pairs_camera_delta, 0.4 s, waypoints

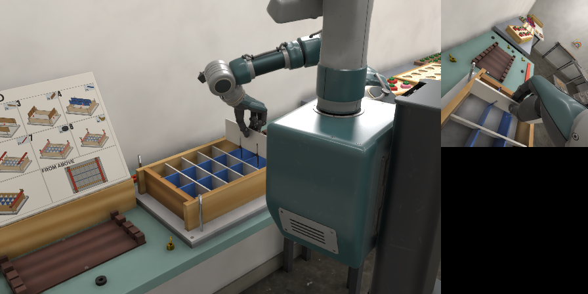R 82 -43 1305, 5 88 47, 80 -32 51, 0, tips 14 40 124, 19 53 124, 4 55 125, -10 40 66, -21 39 59. Base. Camera 660, -3 -90 -43

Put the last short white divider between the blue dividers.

position x=+1 y=+8 z=+4 rotation rx=+0.1 ry=+0.0 rz=+0.1 thumb thumb_x=+2 thumb_y=+14 thumb_z=-5 index index_x=+0 index_y=-11 index_z=-5 middle middle_x=+0 middle_y=-3 middle_z=-1 ring ring_x=+0 ring_y=+0 ring_z=+0 little little_x=+0 little_y=+0 little_z=+0 | base forward=+0 left=+0 turn_left=+0.0
